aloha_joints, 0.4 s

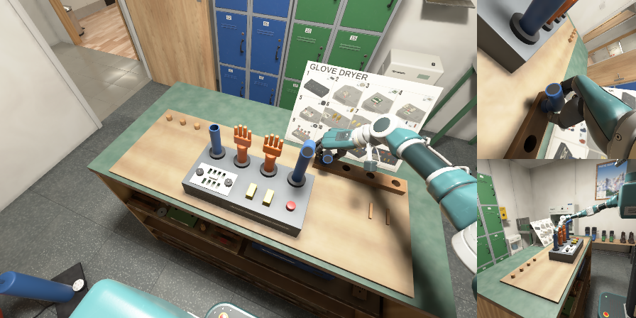R joints 69 26 -81 53 109 -53 -83, 681 -64 70, 26 1 -97, 0 100 0, 27, tips 15 25 124, 24 67 125, 6 67 125, -10 40 66, -21 39 60. Torso joints 803. Base. Camera 124 27 658, 56 25 -79, 40 -92 0
[1.208, 0.445, -1.422, 0.920, 1.906, -0.918, -1.444, 0.28, 0.015, 0.025, 0.124, 0.024, 0.067, 0.125, 0.006, 0.067, 0.125, -0.010, 0.040, 0.066, -0.021, 0.039, 0.060, 0.803, 0.000, 0.000, 0.000]

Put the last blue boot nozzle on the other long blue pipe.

[1.217, 0.453, -1.422, 0.934, 1.903, -0.924, -1.430, 0.11, 0.016, 0.032, 0.123, 0.023, 0.063, 0.125, 0.006, 0.063, 0.124, -0.010, 0.040, 0.066, -0.021, 0.039, 0.059, 0.803, 0.000, 0.000, 0.000]
